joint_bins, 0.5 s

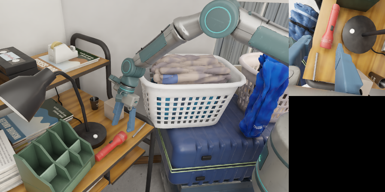R joints -9 67 69 33 43 74, 715 200 80, 4 38 -92, 100 1 5, 66. Torso joints 261. Camera 207 742 685, 48 -70 -53, -80 -59 6

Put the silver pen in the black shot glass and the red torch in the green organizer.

126 145 123 136 117 120 187 128
